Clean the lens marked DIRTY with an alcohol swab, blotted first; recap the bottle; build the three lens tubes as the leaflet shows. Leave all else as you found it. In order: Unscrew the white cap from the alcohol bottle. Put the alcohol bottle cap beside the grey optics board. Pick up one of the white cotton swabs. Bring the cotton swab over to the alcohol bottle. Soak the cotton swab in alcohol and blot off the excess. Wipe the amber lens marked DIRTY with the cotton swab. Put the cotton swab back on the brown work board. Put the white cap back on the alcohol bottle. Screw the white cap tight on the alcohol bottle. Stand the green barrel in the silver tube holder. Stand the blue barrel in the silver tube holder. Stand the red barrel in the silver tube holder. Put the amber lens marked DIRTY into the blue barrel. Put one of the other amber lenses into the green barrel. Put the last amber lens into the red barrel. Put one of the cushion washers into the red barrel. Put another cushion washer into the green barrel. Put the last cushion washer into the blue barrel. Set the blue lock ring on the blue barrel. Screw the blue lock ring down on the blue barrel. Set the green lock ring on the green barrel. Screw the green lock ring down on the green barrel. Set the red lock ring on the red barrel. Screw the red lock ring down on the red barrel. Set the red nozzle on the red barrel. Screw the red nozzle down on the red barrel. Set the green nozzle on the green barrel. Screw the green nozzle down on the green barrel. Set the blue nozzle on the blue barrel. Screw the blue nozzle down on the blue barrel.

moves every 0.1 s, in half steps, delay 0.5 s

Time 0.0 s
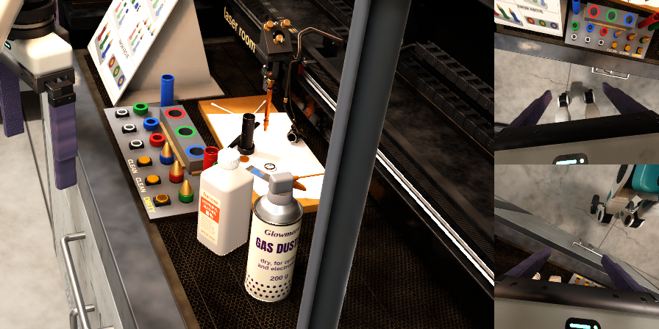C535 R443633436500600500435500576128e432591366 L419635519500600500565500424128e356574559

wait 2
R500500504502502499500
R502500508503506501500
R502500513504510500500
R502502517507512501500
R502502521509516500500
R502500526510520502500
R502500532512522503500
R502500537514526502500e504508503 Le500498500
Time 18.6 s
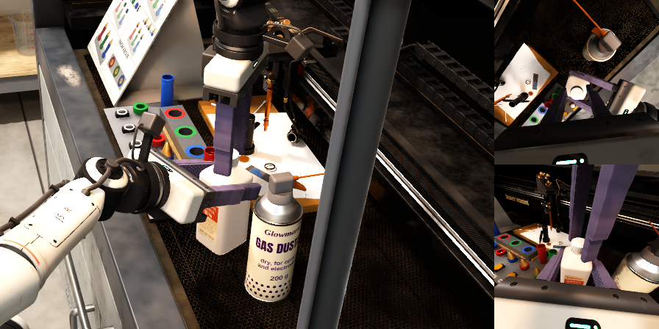C535 R508658465566537565570500429060e440617352 L503647460500600500468500405048e453589516

L500500500500470500500
L500500500500438500500
L500498500500412500500
L500498500500396500500
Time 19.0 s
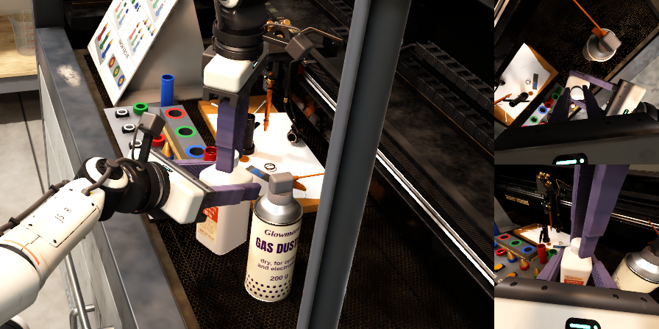C535 R508658465566537565570500429060e440618352 L503647460500600500468500405030e453589516

L499498498500390500500
L499500498500390500500e496488497
L499500498500390500500
L499500498500390500500
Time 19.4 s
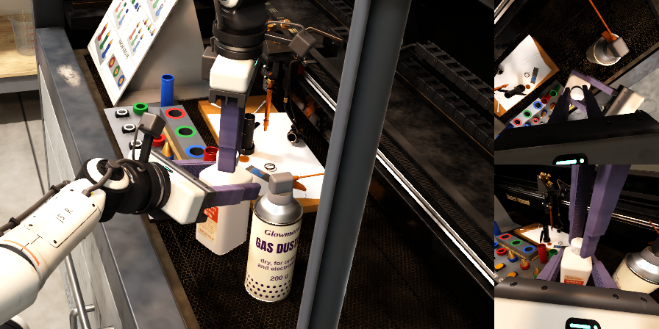C535 R508658465565537566571500430060e440617352 L503647460500600500490500401030e453589516

L499500498500390500500
L498500496499390498500
R499500503499500498500 L500500496499390498500
L501500497497390499500
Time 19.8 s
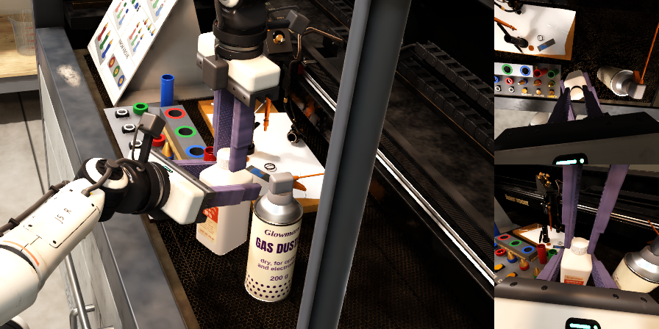C535 R508658465566537565570501429060e440618352 L503647461500600501565500424030e453587515

L503500496497390499500
L503500496499390498500
L503500496499390498500e496484495
L503500496499390498500
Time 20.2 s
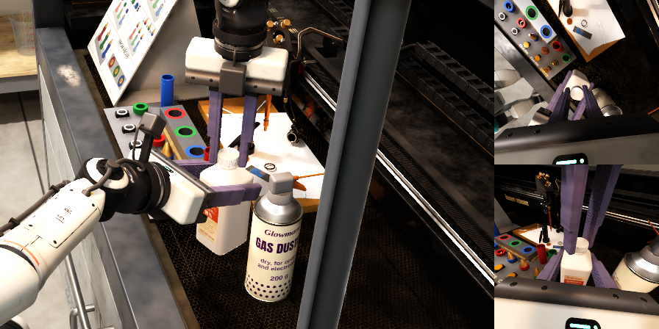C535 R508658465566537565570501429060e440618352 L503646461500600501600500497030e452586515

L504500498499390498500
R496500502 L504500498499390498500
L504500500500388500500
L504500500502388499500
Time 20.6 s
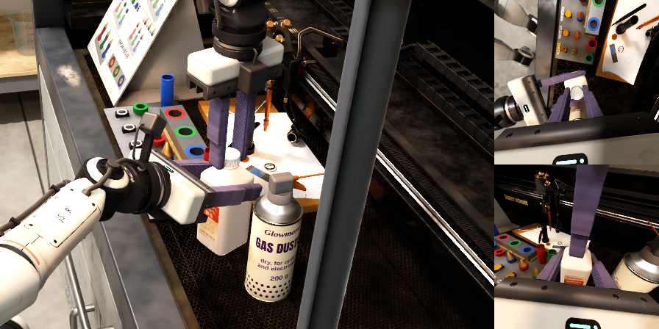C535 R509658465566537565570500428060e440618352 L503646461500600501569500572030e452584515

L504500500501390497500
L504500503501390497500
L504498503500390500500
L504500503500390500500
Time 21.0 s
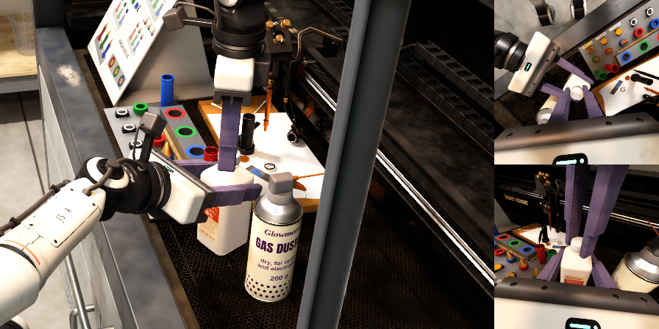C535 R509658465566537565570500428060e440618352 L502646460499600500493500600030e451581515

L504498503502388499500
L502500504502392499500e494482492
L501500502502406499500
L501498502502426499510
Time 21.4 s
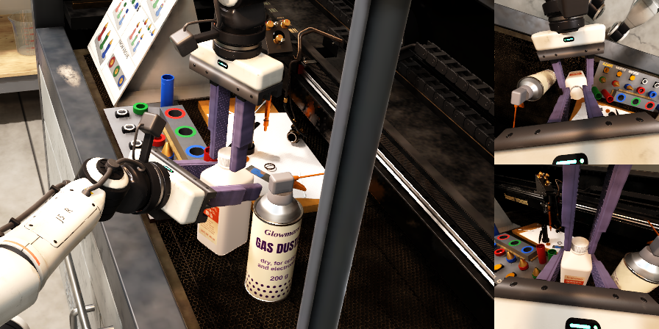C535 R508658465566537565570500429060e440618352 L502646460500600500421500562030e450579514

L501500502500458500500
L501500502500486500500
hold
L500500500500506500500
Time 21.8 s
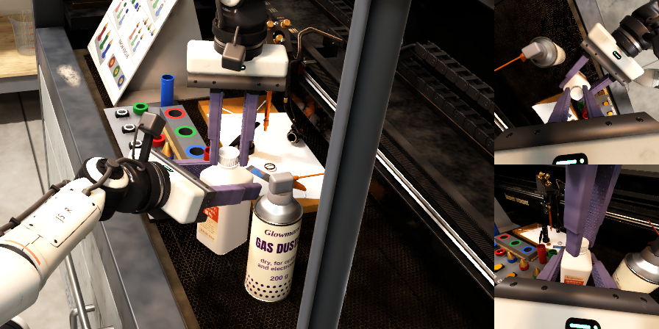C535 R508658465566537565570500429060e440618352 L503646460500600500401500484030e449576513

L500500500500532500500
L500500500500562500500
L500500500500588500500
L499500498500606500500
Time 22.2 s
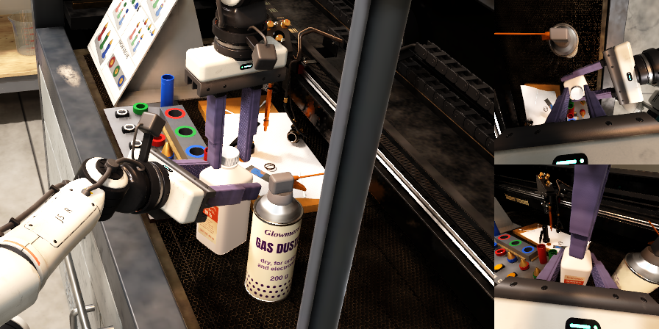C535 R508658465566537565570500429060e440618352 L503646460500600500413500450040e449575512

L500500500502614499500
L500500500502612499500
L498500501500598500500
L500500500500578500480
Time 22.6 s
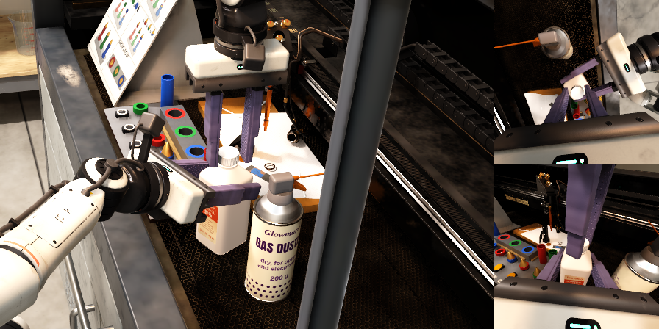C535 R508658465566537565570500429060e440618352 L503646460500600500404500472040e449576513

L500500500500544500500
hold
L500500500500502500500
hold
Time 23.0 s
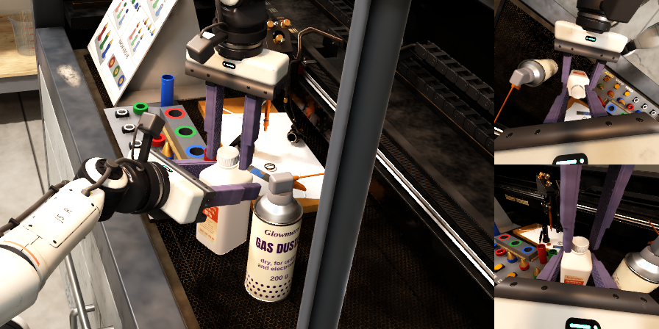C535 R508658465566537565570500429060e440618352 L503646460500600501415500552040e450579513

hold
hold
hold
L502500499500468500500
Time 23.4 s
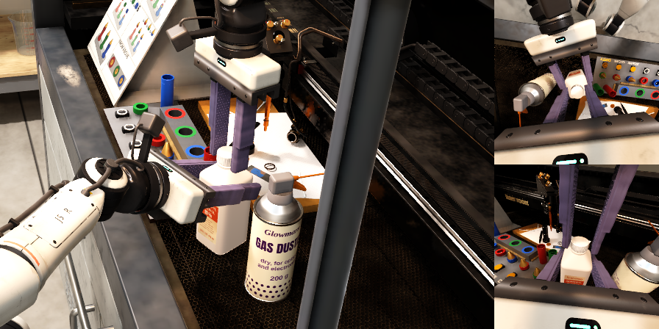C535 R508658465566537565570500429060e440618352 L503646460500600500439500579034e451580514

L502500499500434500500
L502500499500408500500e495484494
L502500499500392500500
L502500499500384500500
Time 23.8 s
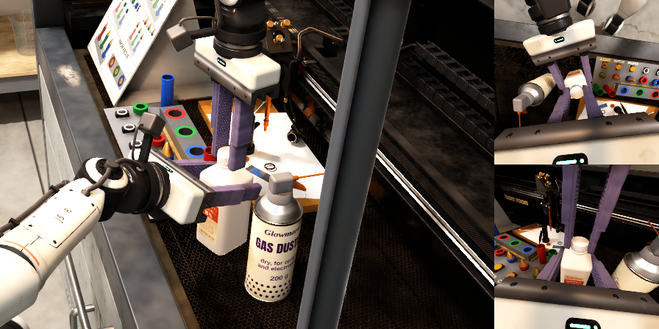C535 R508658465566537565570500428060e440618352 L503646460500600500439500580030e451580514

L502500499500386500500
L502500499502400499500
L502498499502422499500
L502496499499456498500
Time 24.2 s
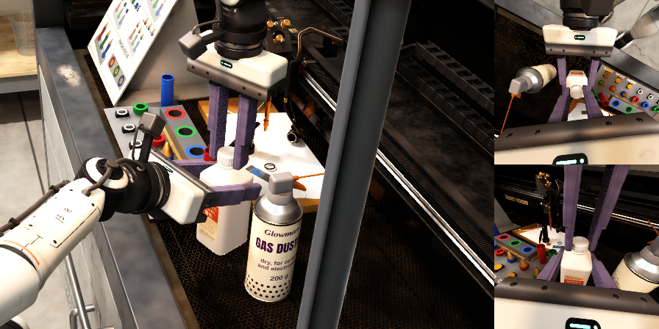C535 R508658465566537565570500429060e440618352 L503646460499600500412499548030e450578513

L502492499499484498500
hold
hold
hold
